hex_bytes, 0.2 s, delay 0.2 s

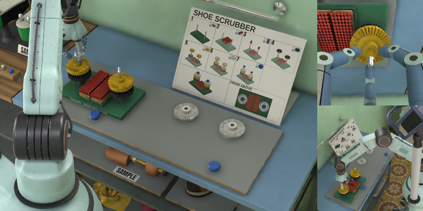R -329 1113 1484, -1 100 1, -48 -1 88, 33, tips 0 -26 146, 22 12 146, -20 11 146. Base. Camera 1274, -3 68 74, 100 4 0

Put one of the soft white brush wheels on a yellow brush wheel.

74E721653800800800A7E800800800800800800800800800800800800
